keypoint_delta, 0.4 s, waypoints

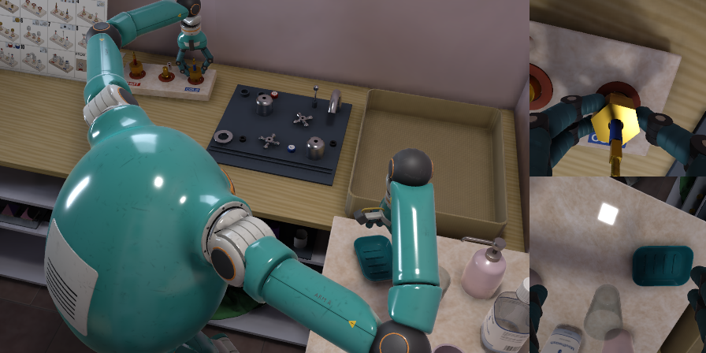R 256 933 678, -1 100 0, -19 0 98, 126, tips 0 -75 146, 12 74 147, -12 74 147. L -211 1118 1521, 1 100 0, 100 -1 3, 27, tips 0 22 144, 12 -19 145, -12 -24 146. Base. Camera 1187, 1 73 68, 100 -1 0

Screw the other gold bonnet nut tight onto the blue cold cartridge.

R500500500t500500500i500500500m500500500 L500500500493500501506500499t500501500i500499500m500499500 B500500500
